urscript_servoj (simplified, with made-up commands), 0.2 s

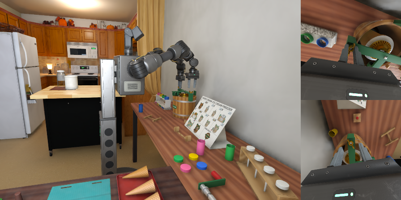R joints 116 -12 -125 55 -71 43 61, 613 -9 310, 0 0 -100, -100 -9 0, 48. L joints 113 19 -124 72 -71 28 -38, 632 247 267, 1 0 -100, 1 -100 0, 16. Torso joints 782. Base. Camera -203 -1322 519, 31 93 -22, 95 -31 3
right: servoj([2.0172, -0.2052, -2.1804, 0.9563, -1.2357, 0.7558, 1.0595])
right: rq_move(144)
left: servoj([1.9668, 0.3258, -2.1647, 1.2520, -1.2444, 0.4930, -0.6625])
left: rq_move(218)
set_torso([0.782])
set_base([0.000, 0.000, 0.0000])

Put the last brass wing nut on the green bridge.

right: servoj([2.0055, -0.2029, -2.1760, 0.9612, -1.2311, 0.7410, 1.0659])
left: servoj([1.9736, 0.3161, -2.1904, 1.2513, -1.2301, 0.5088, -0.7700])
left: rq_move(255)
set_base([0.000, 0.000, 0.0002])
